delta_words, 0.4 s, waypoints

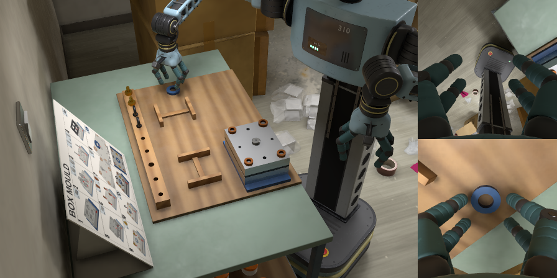R -165 979 1356, 0 100 0, -89 0 46, 46, tips 18 -31 131, 19 31 131, -19 31 131, -19 -31 131. L 329 790 784, 0 100 1, -94 0 34, 61, tips 19 39 131, 19 -39 131, -19 -38 131, -19 38 131. Base. Camera 1037, -2 68 73, 100 4 0

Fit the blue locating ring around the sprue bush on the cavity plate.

R right 1 down 31 away 1 tipaway 0 open 1i500500500m500500500r500500500 L right 0 open 1r500500500 B500500500
